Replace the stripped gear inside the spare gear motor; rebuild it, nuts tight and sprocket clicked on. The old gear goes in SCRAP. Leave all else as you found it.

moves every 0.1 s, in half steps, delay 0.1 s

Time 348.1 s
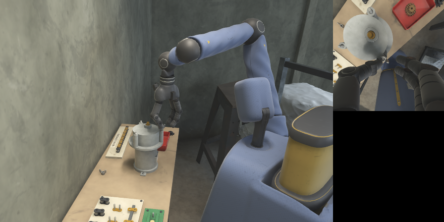C522 R501618506500600500580500560032t500473676i515528678m485527678e597526566

R499498544
R516498538
R530498523t500503500
R536498503t500504499
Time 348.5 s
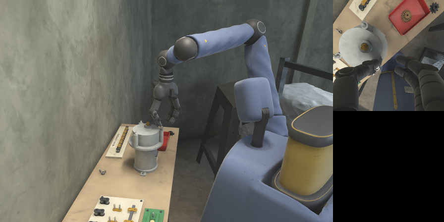C522 R501618514500600500580500560039t500466677i515528678m485527678e600527569

R536498485t500505499
R526500468t500505499
R514498457t500504499
R498500453t500502500e482494488
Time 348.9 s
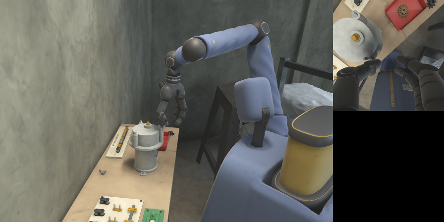C522 R508618511500600500580500560033t500472676i515528678m485527678e605527571

R482500459e474494483
R469500475t500498501e468496485
R463500491t500496501e472500490
R466498513t500495501
